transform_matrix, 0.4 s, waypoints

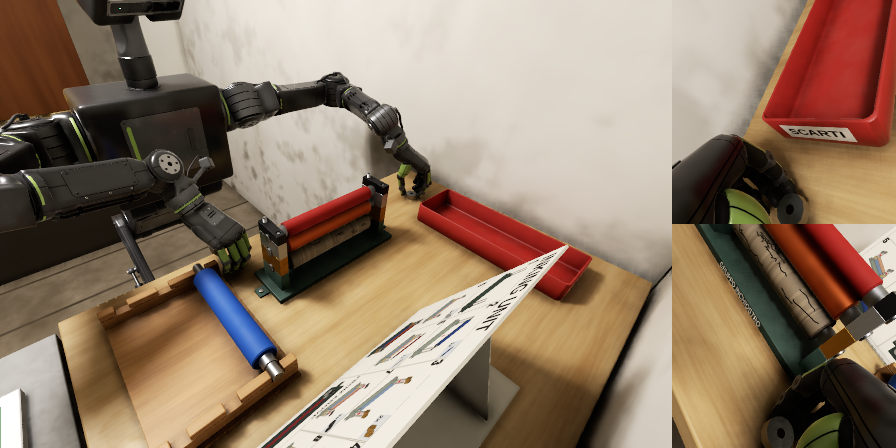R 343 -4 836, 0 0 -100, 87 49 0, 24, tips 15 26 125, 22 67 126, 4 64 125, -12 60 122, -27 62 109. L 419 516 842, -1 0 -100, -72 -70 1, 25, tips 15 -27 124, 21 -69 126, 4 -66 126, -12 -60 122, -27 -62 109. Base. Camera 867 -193 1321, -59 55 -60, 67 75 3
right matrix: -0.485 0.874 0.004 0.343 0.874 0.485 0.000 -0.004 -0.002 0.003 -1.000 0.836; gripper: 0.024; thumb: 0.015 0.026 0.125; index: 0.022 0.067 0.126; middle: 0.004 0.064 0.125; ring: -0.012 0.060 0.122; little: -0.027 0.062 0.109
left matrix: 0.695 -0.719 -0.009 0.419 -0.719 -0.695 0.001 0.516 -0.007 0.006 -1.000 0.842; gripper: 0.025; thumb: 0.015 -0.027 0.124; index: 0.021 -0.069 0.126; middle: 0.004 -0.066 0.126; ring: -0.012 -0.060 0.122; little: -0.027 -0.062 0.109
base: 0.000 0.000 0.000

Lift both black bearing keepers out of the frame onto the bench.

right matrix: -0.485 0.874 0.003 0.343 0.874 0.485 0.000 -0.004 -0.002 0.003 -1.000 0.835; gripper: 0.030; thumb: 0.015 0.024 0.124; index: 0.022 0.070 0.126; middle: 0.004 0.068 0.125; ring: -0.012 0.067 0.122; little: -0.027 0.069 0.109
left gripper: 0.031; thumb: 0.015 -0.024 0.124; index: 0.021 -0.070 0.126; middle: 0.004 -0.069 0.126; ring: -0.012 -0.070 0.122; little: -0.027 -0.072 0.109
